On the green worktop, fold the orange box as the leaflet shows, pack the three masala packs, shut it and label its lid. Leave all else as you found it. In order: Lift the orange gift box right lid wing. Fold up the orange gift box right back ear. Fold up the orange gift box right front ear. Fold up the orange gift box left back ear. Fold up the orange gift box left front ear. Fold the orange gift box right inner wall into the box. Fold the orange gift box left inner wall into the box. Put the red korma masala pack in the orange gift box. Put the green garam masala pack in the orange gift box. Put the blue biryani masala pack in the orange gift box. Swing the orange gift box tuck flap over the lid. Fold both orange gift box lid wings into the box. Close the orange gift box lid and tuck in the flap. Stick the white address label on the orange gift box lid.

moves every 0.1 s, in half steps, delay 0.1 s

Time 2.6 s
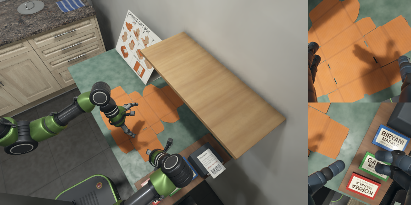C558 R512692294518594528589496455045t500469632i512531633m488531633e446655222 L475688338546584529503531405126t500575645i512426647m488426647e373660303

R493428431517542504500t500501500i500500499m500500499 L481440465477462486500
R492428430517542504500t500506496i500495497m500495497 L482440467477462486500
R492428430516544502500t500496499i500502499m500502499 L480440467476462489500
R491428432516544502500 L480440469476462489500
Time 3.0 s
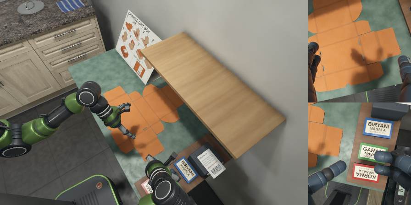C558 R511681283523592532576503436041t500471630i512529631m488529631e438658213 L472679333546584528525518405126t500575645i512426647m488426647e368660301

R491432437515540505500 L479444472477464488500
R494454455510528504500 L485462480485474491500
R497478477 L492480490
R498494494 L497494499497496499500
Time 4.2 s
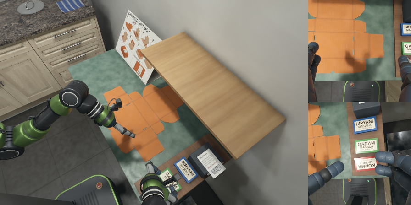C558 R510667270530589534555513417045t500468629i512530630m488530630e431660208 L468667327546585526550500413126t500575645i512426647m488426647e363660299

hold
hold
B501503501
B503512503
B507525505
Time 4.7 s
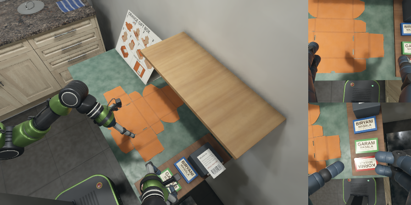C558 R509667270530589534555513417045t500468629i512530630m488530630e431660209 L468667327546585526550500413126t500575645i512426647m488426647e363660299

R495498509499500498500 B511538507
B513548510
B515555512
R496498506 B516559512
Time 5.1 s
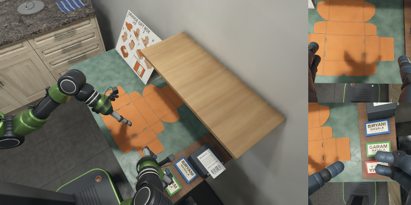C558 R506667283530589535556513418045t500468629i512530630m488530630e427660225 L464667339545585528551500414126t500575645i512426647m488426647e358660314

B516559512
B514555512
B513548510
B510538508
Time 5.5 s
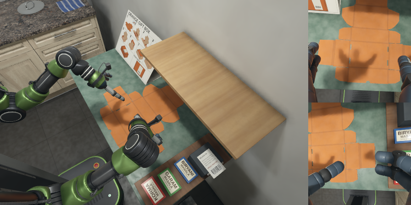C558 R496667319529589535560512421045t500468629i512530630m488530630e421660252 L451667373544585529555500416126t500575645i512426647m488426647e348660338

B507527506
B504514503
hold
hold
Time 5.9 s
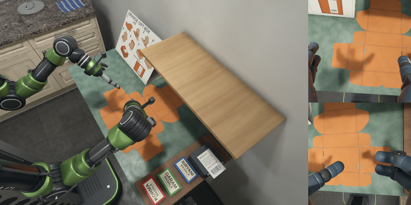C558 R491667333528589536561512422045t500468629i512530630m488530630e417660265 L445667387544585529556499417126t500575645i512426647m488426647e343660351

hold
hold
L496500506
hold
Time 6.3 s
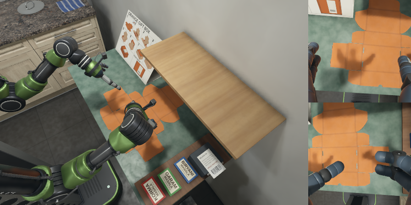C558 R492667331528589536561513422045t500468629i512530630m488530630e418660265 L446667385544585530556500417126t500575645i512426647m488426647e343660350

hold
hold
hold
hold
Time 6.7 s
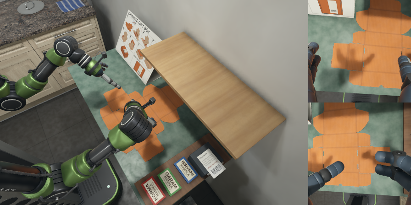C558 R492667333528589536561512422045t500468629i512530630m488530630e418660265 L446667387544585529556500417126t500575645i512426647m488426647e343660351

hold
hold
hold
R498506501e501508502 L498506501e501508502
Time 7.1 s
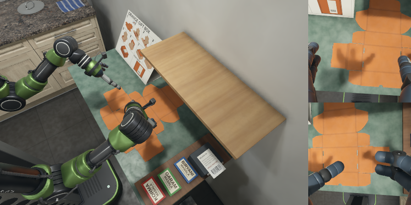C558 R492667332528589536561513422045t500468629i512530630m488530630e418660265 L446667386544585530556500417126t500575645i512426647m488426647e343660350

R497518499e500518500 L497518499e500518500
R497532499e500534500 L497532499e500534500
R497544499e500544500 L497544499e500544500
R497556499e497550499 L499556498e497550499
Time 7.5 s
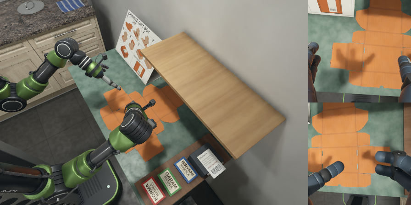C558 R492670332528589536561512422045t500468629i512530630m488530630e417662265 L446670386544585530556500417126t500575645i512426647m488426647e343663350

R499562498e497552497 L499562498e495550498
R499558498e497550499 L497558499e497550499
R497552499e500550500 L497552499e500550500
R497546499e503550501 L497546499e503550501
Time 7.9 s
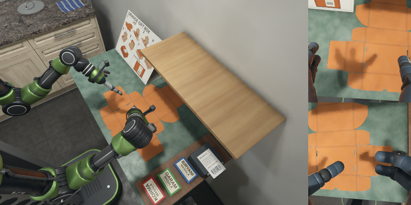C558 R492680332528589536561513422045t500468629i512530630m488530630e417671265 L446680386544585530556500417126t500575645i512426647m488426647e343672350

R497546499e503550501 L497546499e503550501
R497548499e503550501 L497548499e503550501
R497548499e500550500 L498550501e503550501
R497550499e500550500 L499550498e501550502
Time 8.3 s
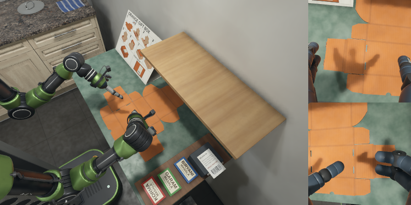C558 R492689332528589536561512422045t500468629i512530630m488530630e417680265 L446689386544585530556500417126t500575645i512426647m488426647e343681350

R497548499e503550501 L499548498e503550501
R497550499e503550501 L497548499e503550501
R499548498e503550501 L497548499e503550501
R499548498e503550501 L497548499e501550502
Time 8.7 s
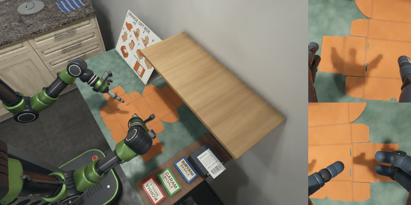C558 R492698332528589536561512422045t500468629i512530630m488530630e417689265 L446698386544585530556500417126t500575645i512426647m488426647e343690350

R499546498e503550501 L497548499e503550501
R497542499e503550503 L498544501e505550502
R498534501e508548503 L498534501e508550503
R498520501e506534504 L499520498e508534503
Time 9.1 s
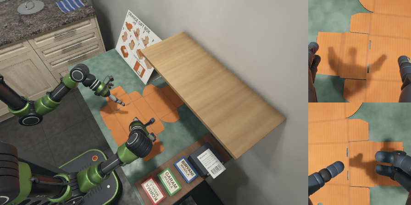C558 R492707332528589536561512422045t500468629i512530630m488530630e417698265 L446707386544585530556500417126t500575645i512426647m488426647e343698350

L499508498
hold
hold
hold
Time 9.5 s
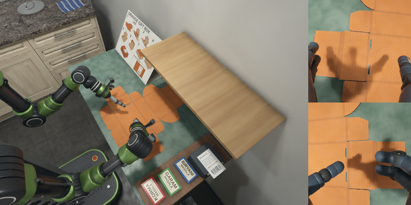C558 R492709332528589536561512422045t500468629i512530630m488530630e418702265 L446709386544585530556500417126t500575645i512426647m488426647e344703351

hold
hold
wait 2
R522510517494494507500 L508514477502498499500
R545522535490488513500 L521530452504496500500
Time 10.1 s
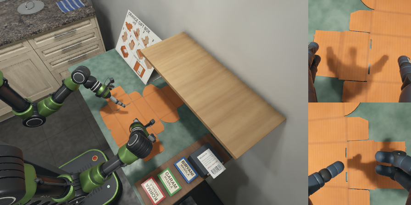C558 R492709332528589536561512422045t500468629i512530630m488530630e418702265 L446709386544585530556500417126t500575645i512426647m488426647e344703351

R571532555485484517500 L532546426502496499500
R583538563485484515500 L538552415
R590540569485486515500 L535552414
R590542569485488517500 L533550419501500497500
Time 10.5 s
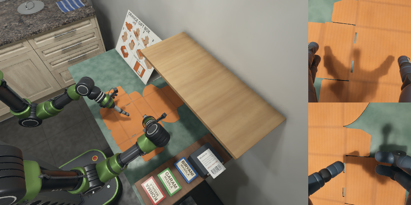C558 R504716342516594530567512427045t500468629i512530630m488530630e433698274 L452717374543585532558501419126t500575645i512426647m488426647e341703350

R587540567484492520500 L527544430507500497500
R584540565484494520500 L524538444512498497500
R577536559484494520500 L516532465510498498500
R567532552484494518500 L508530484
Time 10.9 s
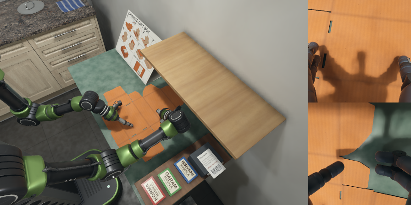C558 R519723354502598521569514429045t500468629i512530630m488530630e453687286 L457725362543583536559505419126t500575645i512426647m488426647e340703351

R555524542483492516500 L500528496
R542518532484492513500 L496526500
R524510520489494509500 L496526500
R510504509495496504500
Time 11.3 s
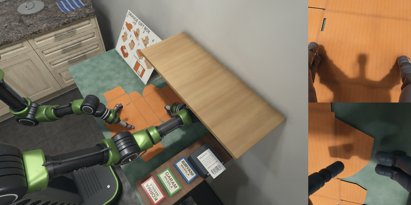C558 R529728361491599511571514431045t500468629i512530630m488530630e471668298 L458727361545581538559504420126t500575645i512426647m488425646e339702351

hold
L494526500m500502501
hold
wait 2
R500500500 Lm500503501
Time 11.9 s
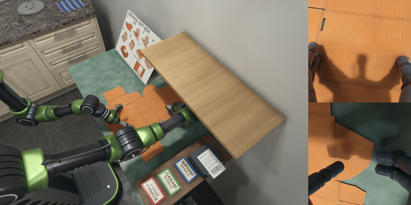C558 R529728362490599510572514432045t500468629i512530630m488530630e474662300 L459727361545581537559504420126t500575646i512426647m488425646e339703351

R501500502
Lt500501500
Lm500504502
hold
hold
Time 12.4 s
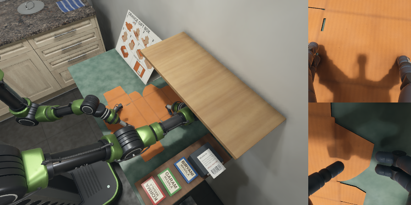C558 R530728362490599510572514432045t500468629i512530630m488530630e474661300 L458727361545581538559504420126t500575646i512426647m488425646e339703351

R499506498 L496528500t500501499
R499510498 Lm500504502
R499514498 L496530500
R500514500 Lm500505502
R500516500 L494532500
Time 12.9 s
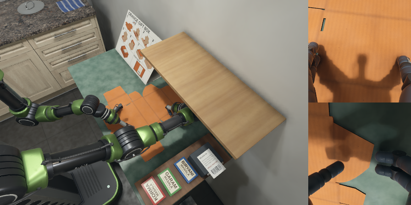C558 R529730362490599510572514432045t500468629i512530630m488530630e475661301 L459727361545581538559504420126t500575645i512426647m488425646e339703351

R498514501
R497510503 Lt500502499m500506502
R494506507
R491506510i500501501m500501501 Lt500502500
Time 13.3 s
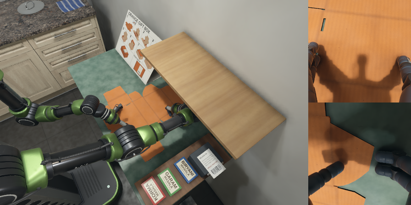C558 R529731362491599510572514432045t500468629i512530630m488530630e475660301 L459727361545581538559504420126t500575645i512426647m488425646e339703351

R489506511 Lm500506503
R489506511
R489506511503500501500 L496532500m500507503
R490502508511500500500
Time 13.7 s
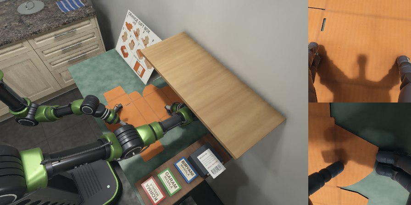C558 R529731363491599509572513431047t500468629i512532630m488531630e475660302 L458727361545581538559504420126t500575646i512426647m488425646e339703351

R492498506522498500500m500500501
R492496501530496498500i500496501
R494494500533496497500i500494500 Lt500503498
R494492500533496497500i500492500m500499501 Lm500508503
